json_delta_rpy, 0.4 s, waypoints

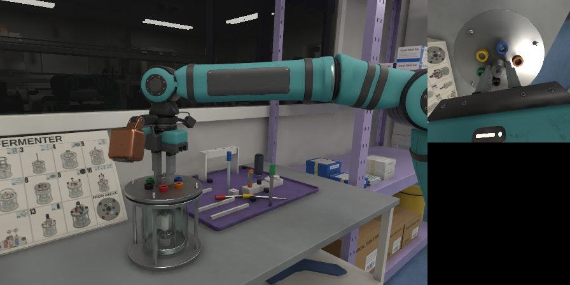R 627 510 992, 0 0 -100, -93 -37 0, 28. Base. Camera 18 842 1212, 77 -61 -19, -62 -78 2

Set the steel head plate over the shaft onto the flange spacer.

{"arm": {"position": {"x": -0.4, "y": -0.7, "z": 0.9}, "grip": 0.39}, "base": {"forward": 0.0, "left": -0.1, "turn_left": 0.0}}
